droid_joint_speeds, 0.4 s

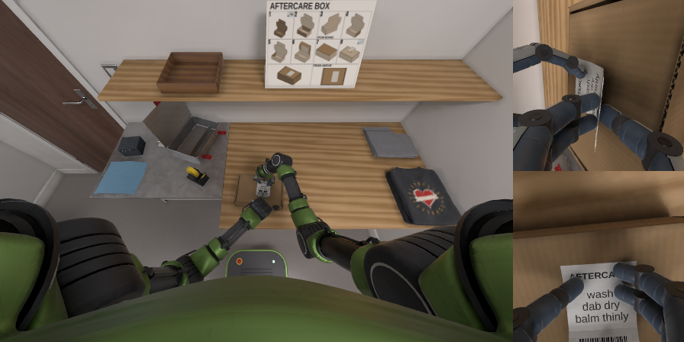R joints -14 11 79 38 -77 105, 524 -42 97, 0 0 -100, -10 -100 0, 28, tips 0 -23 145, 12 22 146, -12 22 146. L joints -46 -8 97 -8 -79 41, 442 -32 109, 79 -9 -60, -60 7 -80, 0, tips 0 7 145, 12 -7 147, -12 -7 146. Torso joints 777. Base. Head 0 60. Camera 98 0 966, 50 0 -87, 0 -100 0

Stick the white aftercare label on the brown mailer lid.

[0.00, -0.01, 0.01, 0.00, 0.00, 0.00, 0.75, 0.000, -0.004, 0.002, 0.000, 0.000, 0.000, 0.000, 0.000, 0.000, -0.12, -0.11, 0.12, -0.02, -0.03, 0.12, 0.91, 0.000, 0.021, 0.002, 0.000, -0.016, 0.001, 0.000, -0.016, 0.001, 0.000, 0.000, 0.000, 0.000, 0.00, 0.00]
